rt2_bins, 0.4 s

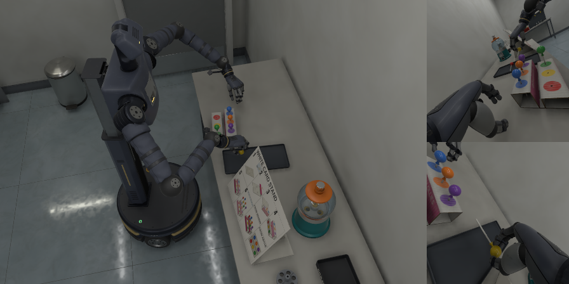R 532 -117 866, 28 -5 -96, 79 58 20, 20, tips 15 29 124, 24 64 125, 6 64 126, -10 42 56, -22 42 51. L 500 272 833, 11 -38 -92, -58 72 -37, 42, tips 15 -18 124, 23 -76 125, 7 -75 125, -10 -40 66, -21 -39 59. Base. Camera 539 -1342 2453, -7 63 -78, 100 4 -6

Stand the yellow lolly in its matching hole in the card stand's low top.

0 118 180 178 109 110 151 243 128 128 128 128 128 128 128 128 128 128 128 128 128 128 128 128 128 128 128 128 128 143 128 128 128 128 128 128 128 128 128 128 128 128 128 128 128 128 128 128
